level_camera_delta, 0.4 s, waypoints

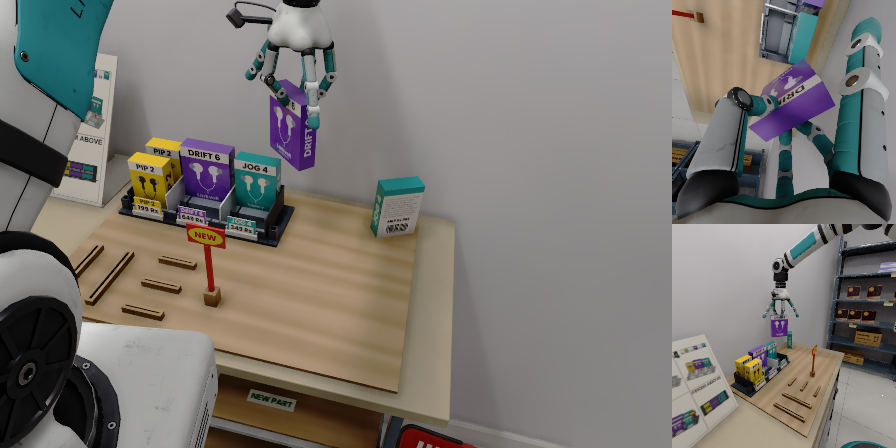R -35 346 767, 0 100 1, 80 -1 60, 31, tips 0 -24 146, 100 -33 140, 11 20 144, -12 20 145, -95 -31 143. Base. Camera 637, 6 63 78, 100 -9 0

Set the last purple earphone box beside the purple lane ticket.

R383487499499446500485t500532479i500500501m494476486r507474485l506502502 B500500500
